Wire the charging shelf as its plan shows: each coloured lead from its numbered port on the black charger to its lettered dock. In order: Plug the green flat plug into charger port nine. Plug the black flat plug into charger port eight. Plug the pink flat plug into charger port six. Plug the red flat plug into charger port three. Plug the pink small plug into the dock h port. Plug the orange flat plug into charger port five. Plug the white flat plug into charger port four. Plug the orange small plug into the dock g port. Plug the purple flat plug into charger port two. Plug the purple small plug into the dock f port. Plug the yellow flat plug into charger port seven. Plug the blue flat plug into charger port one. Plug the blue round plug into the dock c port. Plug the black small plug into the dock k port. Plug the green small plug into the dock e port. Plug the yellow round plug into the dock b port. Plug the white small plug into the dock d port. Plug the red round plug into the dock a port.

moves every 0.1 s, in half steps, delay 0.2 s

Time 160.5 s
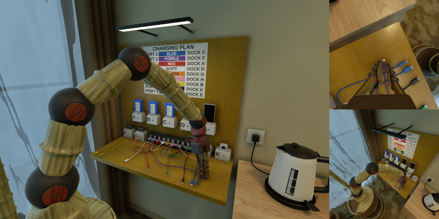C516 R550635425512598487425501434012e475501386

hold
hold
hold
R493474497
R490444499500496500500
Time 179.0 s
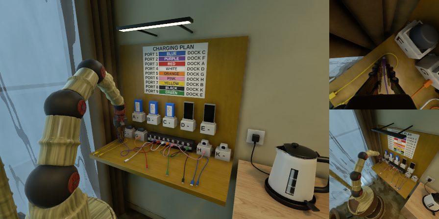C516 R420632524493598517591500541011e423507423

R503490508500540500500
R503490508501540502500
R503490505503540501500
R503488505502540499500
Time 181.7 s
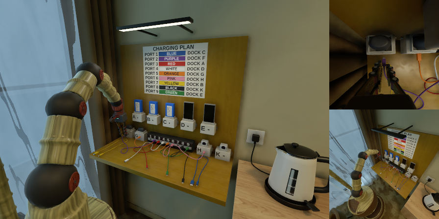C516 R424628535509598519590500456011e420511428

R502496503
R504498502
R505496504
hold
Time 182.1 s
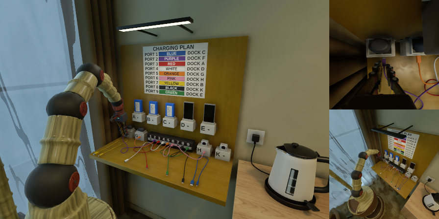C516 R425628536510598519589500455011e420512429

hold
hold
R498496494
R493496485502500499500
R494496483
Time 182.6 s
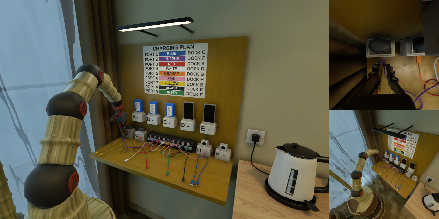C516 R425628536510598518589499455011e420513429

hold
R500492496
hold
hold
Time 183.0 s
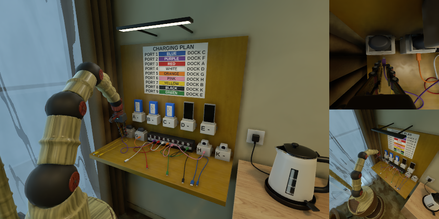C516 R424628534510598519589499455011e419511427

hold
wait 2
R503498501498498501500
R505498504495496503500
R506498506
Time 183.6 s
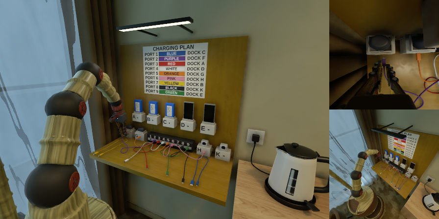C516 R424628534510598519590499456011e419511427

R505498504
R504496502
R505494504
R506494506
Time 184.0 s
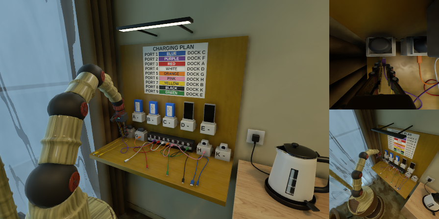C516 R425628535508598516590499457011e420513430

R506494506500502500500
R506492506
R505492508
R506492510
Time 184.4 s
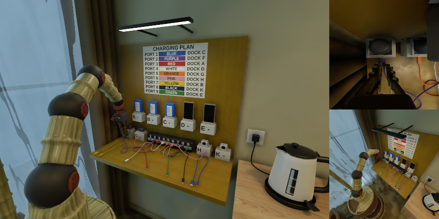C516 R425628536508599515590499456011e421514431

R506490510
R508490509
R508490509
R508492509
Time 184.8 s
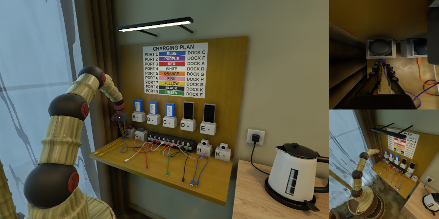C516 R425628537508599514590499456011e421515432

R506494510
R502496499
R497498492
R499496491
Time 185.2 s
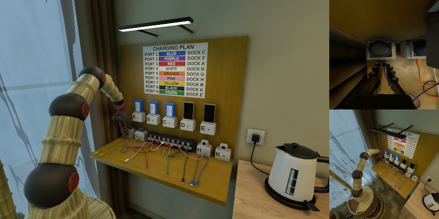C516 R426628537508598515590499456011e421515431

R499496491
hold
hold
R502496496
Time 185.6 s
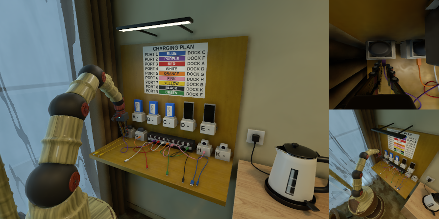C516 R426628537509598517590500456011e421513430

R503496501500500500510
R503496501500500500509
hold
hold
hold
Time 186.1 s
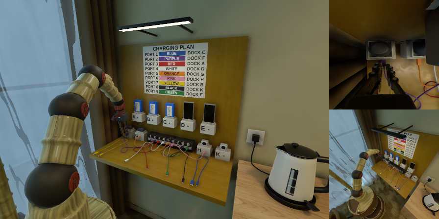C516 R426628537509598517590499456012e421514431

hold
hold
R500496496
R498492494
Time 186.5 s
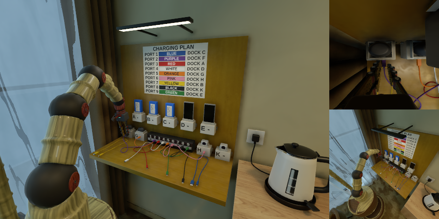C516 R426628538509598516590499456020e421514431

R498466489
R494440483
R483432461
R471444440500498500500
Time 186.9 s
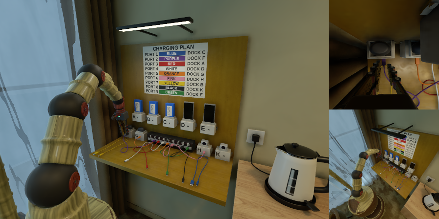C516 R425622536509598517590500456020e420510428

R461460423498488501500
R458472418498474501503
R465488434500458500500
R475496457500446500505
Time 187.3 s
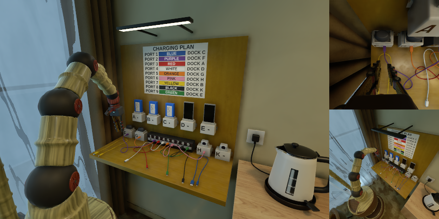C516 R419614523507598517593500462020e418501418

R481504470497440499500
R482504476497438499506
R481502474498438501500
R483498473500438500500
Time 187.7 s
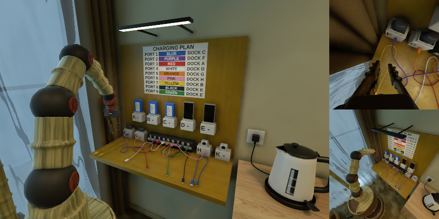C516 R413614514500598519600499502026e418495409

R483500473500440500500
R483502473500440500505
R483502473500438500500
R483500473500438500504
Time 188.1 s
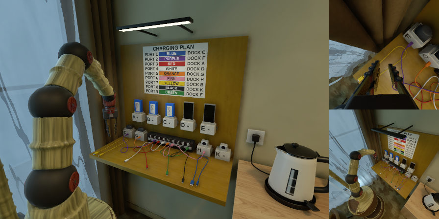C516 R409615509492598517589499546029e418494407

R483500473499440498500
R483502473499440498500
R483502473498438501500
R483502473498438501504
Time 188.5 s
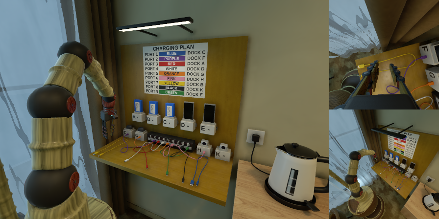C516 R404616503485598510554499584035e418494406

R483502473500440500500
R481502474500440500503
R483500473500438500500
R483502473500438500500
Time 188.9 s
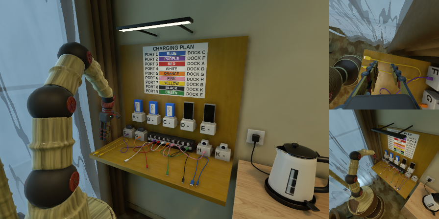C516 R401617498482598503517500599040e418494406

R485502472500440500503
R485502472500440500505
R483500473500440500500
R483500473500440500500
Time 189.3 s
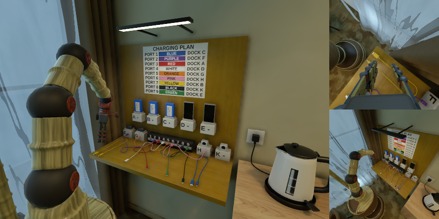C516 R397618493483598495471500596046e417495407

R484502475500440500500
R484504475500442500504
R488516481500450500500
R494526487499460498500
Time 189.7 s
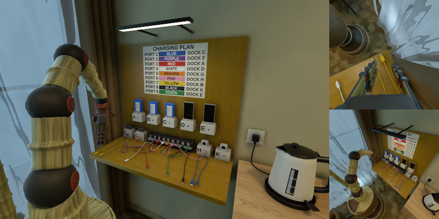C516 R393619487487598487428500569050e413496407

R500532496500476500500
R501530502
R503518501500498500500
R502504499
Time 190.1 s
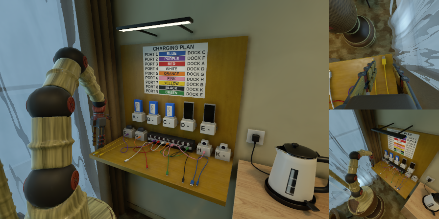C516 R392625486490598485416500554050e412498410

R501498497
hold
hold
hold
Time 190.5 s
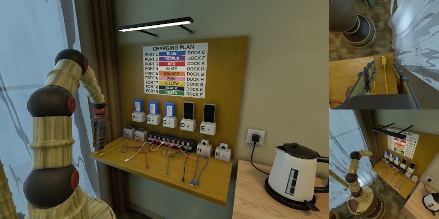C516 R392627487490598484415500553050e412499412

R502512499500496500479
R502526499502494499476
R501520497500496500500
R501502497501498502500
hold
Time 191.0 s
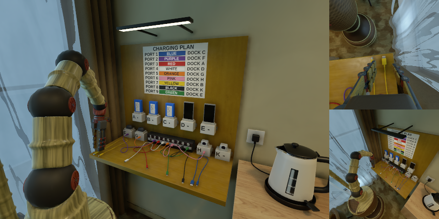C516 R392631487491598484414501551047e411501414

hold
hold
R500498500
R500508500
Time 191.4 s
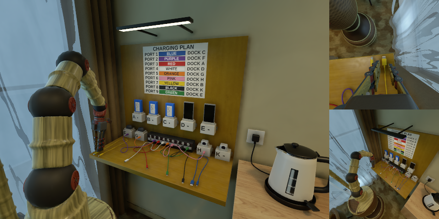C516 R392631487491598484414500550026e411501413

R501516497
R502520496
R501516497
R501508497
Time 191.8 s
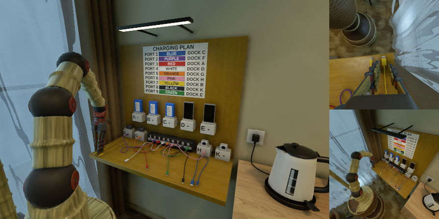C516 R392634487491598484414500550026e411503415

R501508497500500500474
hold
hold
hold
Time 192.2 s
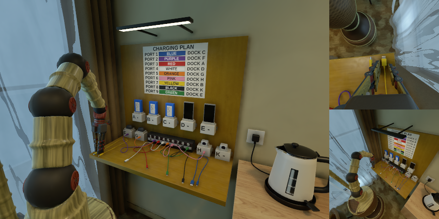C516 R392635487491598485414500551026e411503415

hold
hold
hold
hold
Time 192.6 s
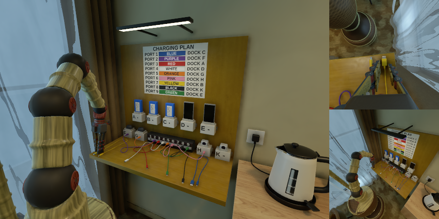C516 R393635487492598484414501551022e411503415

hold
hold
hold
hold
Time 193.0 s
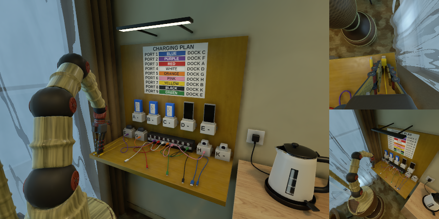C516 R393635487492598484414501551015e411503415

R498476497
R501448497501502502500
R522428493501516502500
R544432487500532500500
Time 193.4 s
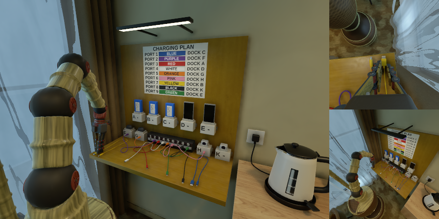C516 R392632487491598485414500551015e411501413

R562456486500546500500
R574480486498556501500
R580492487498560501500
R581490486500560500500
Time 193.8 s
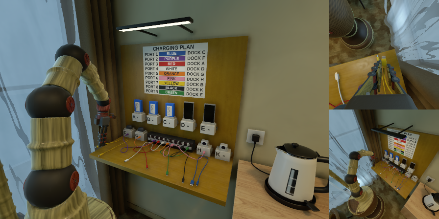C516 R400622485488598488427499568015e416495406

R580488485499560498500
R580488485501560497500
R579490486499560498500
R580490487500560500500
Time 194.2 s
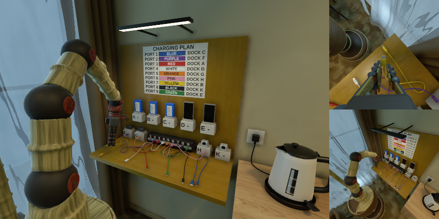C516 R418620483482598494464500593015e424492401

R581492486500560500500
R581490486502560499500
R580490485499560498500
R580490485499560498500
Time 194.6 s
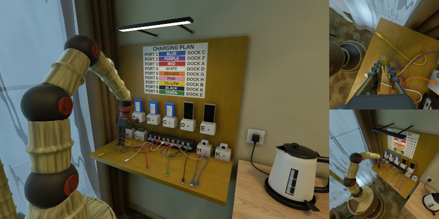C516 R437619480481598503515500599015e432489394

R580490485499560498500
R581490486500560500500
R581490486502560499500
R581490486501562497500
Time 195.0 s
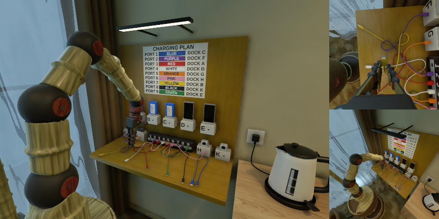C516 R454617477485598511557500582015e437488389

R580490485499562498500
R580490485500560500500
R580490485500560500500
R580490485499560498500
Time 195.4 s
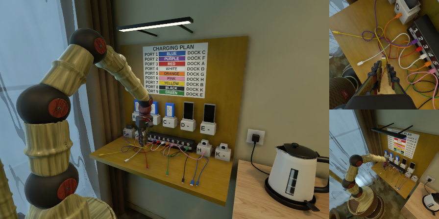C516 R472616475491598516588500548015e441487386

R581490486501560497500
R581490486502560499500
R580490485500562500500
R580492487499560498500
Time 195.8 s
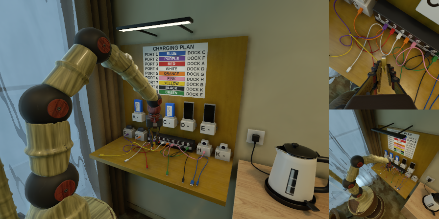C516 R487615472498598519600500510015e444487385

R580496504499554498500
R579500523501546497500
R564512545500528500500
R545526559502510499500
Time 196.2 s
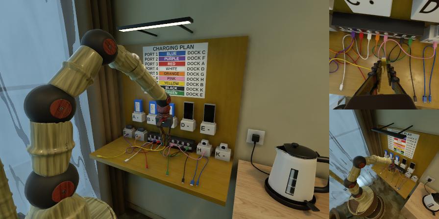C516 R505613471506598518594500466015e450489387

R528542551501502497500
R513552532
R505546516
R502534506
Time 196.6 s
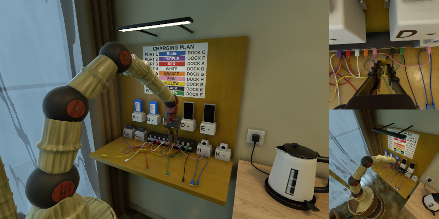C516 R516621483508598515589500454015e459498400

R498518501
R497508499
hold
hold
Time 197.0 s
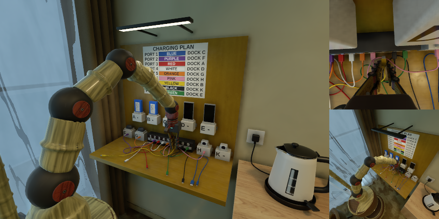C516 R517628484509598516589500454015e460501402

hold
hold
hold
hold
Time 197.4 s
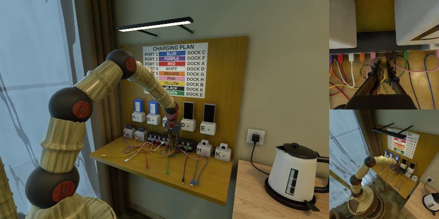C516 R517628484509598516589500454015e460501402

R497498499
hold
hold
R499496498
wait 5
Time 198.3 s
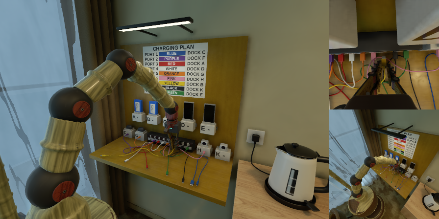C516 R517628485509598516589500454015e460501402

R505496504501502502500
R511496510499502503500
R508498509498502501500
R504498507
R502496503
R503494505
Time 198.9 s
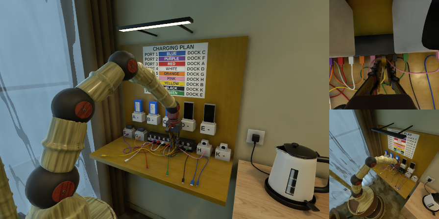C516 R518628486508598516588501453015e462502404

R503496505500498500500
R504496507500496500500
R505494508
R505494511502498499500
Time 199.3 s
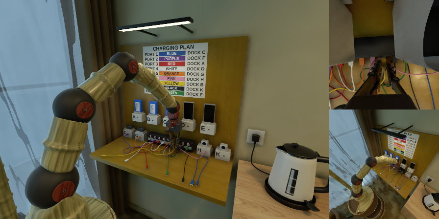C516 R519628487508599515589500454015e463503405

R507494515
R507494515
R507492515
hold
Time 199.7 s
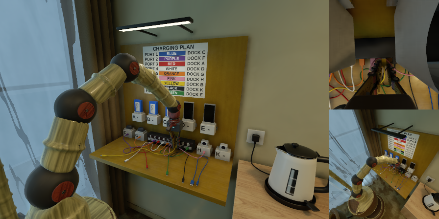C516 R519628488507599514589500455015e463504406

R503494508
hold
R501496502
R497496495
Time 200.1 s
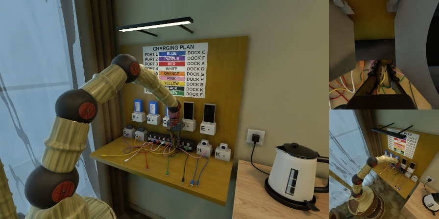C516 R520628489507599514589500455015e464505407

R496496493
hold
hold
R499496498
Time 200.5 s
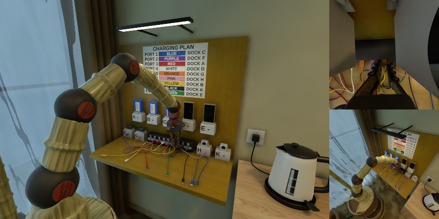C516 R520628489508598516589500455015e463504405

R501496502500500500510
R502496503500500500509
hold
hold
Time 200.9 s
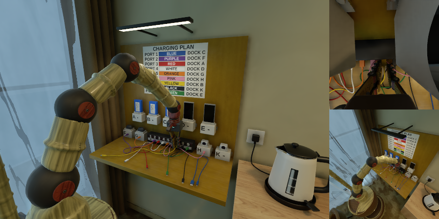C516 R520628489508599515589500455015e463504405

R501496502
hold
hold
R498496497
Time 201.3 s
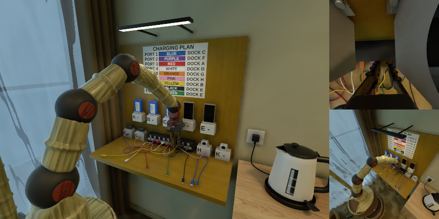C516 R520628490508599515589500455024e463504406

R497492495
R495468492
R492442484
R481434462
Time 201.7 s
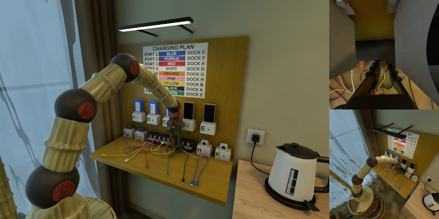C516 R520627489508599515589500455024e462503404

R470444438500502500500
R467460419500512500500
R472472411498526501503
R489488427499542503500
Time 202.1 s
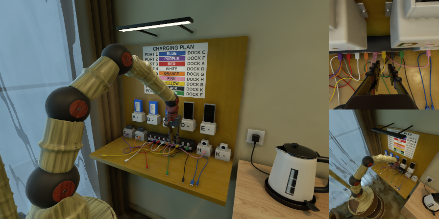C516 R515615480509598516589500454024e455493393

R507498448499554503505
R516506459497560502500
R518504460498562501500
R516500459500562500500
